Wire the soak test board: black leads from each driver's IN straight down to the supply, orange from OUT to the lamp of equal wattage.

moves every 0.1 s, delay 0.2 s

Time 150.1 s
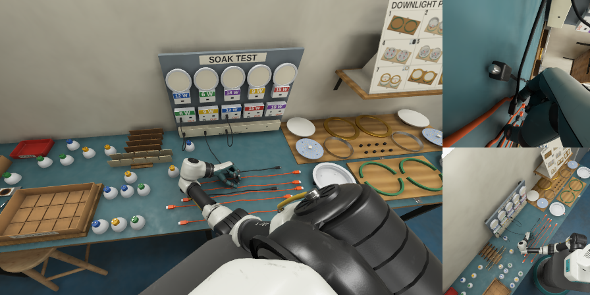C550 R514677350571556457552500585016t512525625i515568626m507544574r490540566l478539560e507628284 E464550

R494500505t506501500
hold
Rt507502499i501501499
hold
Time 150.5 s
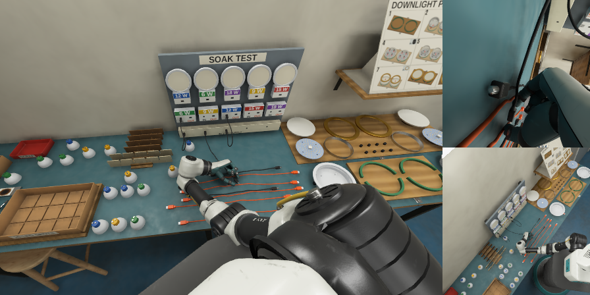C550 R512677353571555457552500585016t512525624i515568626m507544574r490540566l478539560e505626288 E464550

Rt507502500
Rt505505500i500497500
Rt503504501i500498501
Rt502505500i500497500
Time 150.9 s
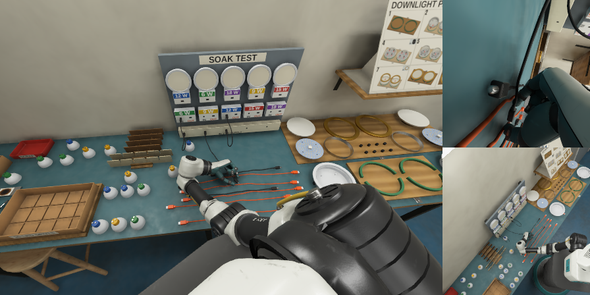C550 R512677353571556457552500585016t513525624i515569625m507544574r490540566l478539560e504626288 E464550

Rt502506500i500495500
Rt503507500i501494500
hold
Rt503507500i501493500
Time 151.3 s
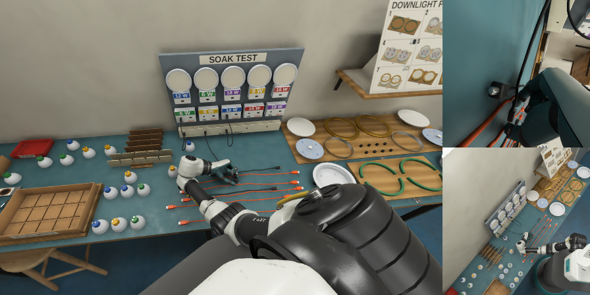C550 R512677353571556457552500585013t512527625i515567626m507544574r490540566l478539560e505626288 E464550

Rt503508499i501492499
Rt503508499i501491499
Rt502507499i501491499
Rt502506499i501492499
